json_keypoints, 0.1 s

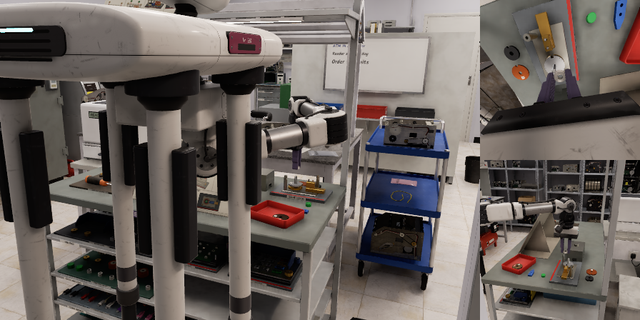R 795 -90 117, -1 -1 -100, -100 3 1, 21. Base. Camera -632 -476 514, 89 38 -25, 40 -92 1
{"arm": {"points": [796.2, -89.2, 237.2, 815.6, -90.4, 117.1, 774.7, -89.3, 117.4]}, "base": [0.0, 0.0, 0.000]}

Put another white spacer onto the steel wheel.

{"arm": {"points": [809.3, -85.5, 220.3, 819.2, -86.8, 100.3, 799.2, -86.3, 100.3]}, "base": [0.0, 0.2, 0.000]}
